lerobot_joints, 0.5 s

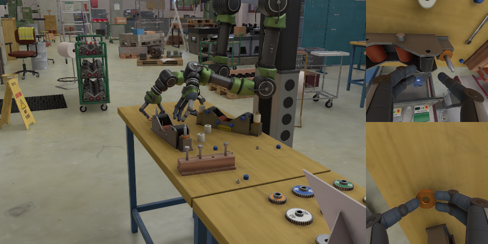R joints -14 1 95 -22 -57 -148, 549 -145 23, 8 -2 -100, -97 22 -9, 25, tips 0 -22 129, 12 21 131, -12 21 131. L joints -19 -2 111 -57 -97 -71, 524 215 129, 49 19 -85, -9 98 16, 42, tips 0 30 146, 12 -29 147, -12 -29 147. Torso joints 749. Base. Camera 1073 1641 595, -35 -89 -30, -93 37 0
{"right_j1.pos": -14.1, "right_j2.pos": 1.4, "right_j3.pos": 95.2, "right_j4.pos": -22.4, "right_j5.pos": -57.0, "right_j6.pos": -147.6, "right_grip.pos": 20, "right_thumb_x.pos": 0.0, "right_thumb_y.pos": -21.5, "right_thumb_z.pos": 129.3, "right_index_x.pos": 11.5, "right_index_y.pos": 20.7, "right_index_z.pos": 130.6, "right_middle_x.pos": -11.5, "right_middle_y.pos": 21.0, "right_middle_z.pos": 130.6, "left_j1.pos": -19.0, "left_j2.pos": -2.4, "left_j3.pos": 110.9, "left_j4.pos": -57.4, "left_j5.pos": -97.4, "left_j6.pos": -71.0, "left_grip.pos": 33, "left_thumb_x.pos": 0.0, "left_thumb_y.pos": 30.3, "left_thumb_z.pos": 145.6, "left_index_x.pos": 11.5, "left_index_y.pos": -29.1, "left_index_z.pos": 146.9, "left_middle_x.pos": -11.5, "left_middle_y.pos": -28.9, "left_middle_z.pos": 146.6, "t1.pos": 749.4, "forward.pos": 0.0, "left.pos": 0.0, "turn_left.pos": 0.0}

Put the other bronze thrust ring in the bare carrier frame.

{"right_j1.pos": -16.5, "right_j2.pos": 2.4, "right_j3.pos": 100.8, "right_j4.pos": -20.3, "right_j5.pos": -62.5, "right_j6.pos": -151.1, "right_grip.pos": 8, "right_thumb_x.pos": 0.0, "right_thumb_y.pos": -10.3, "right_thumb_z.pos": 123.9, "right_index_x.pos": 11.5, "right_index_y.pos": 13.9, "right_index_z.pos": 127.9, "right_middle_x.pos": -11.5, "right_middle_y.pos": 13.6, "right_middle_z.pos": 127.6, "left_j1.pos": -18.2, "left_j2.pos": -4.0, "left_j3.pos": 114.4, "left_j4.pos": -60.5, "left_j5.pos": -100.8, "left_j6.pos": -67.1, "left_grip.pos": 27, "left_thumb_x.pos": 0.0, "left_thumb_y.pos": 25.8, "left_thumb_z.pos": 145.1, "left_index_x.pos": 11.5, "left_index_y.pos": -25.0, "left_index_z.pos": 146.4, "left_middle_x.pos": -11.5, "left_middle_y.pos": -25.3, "left_middle_z.pos": 146.1, "t1.pos": 749.5, "forward.pos": 0.0, "left.pos": 0.0, "turn_left.pos": 0.0}
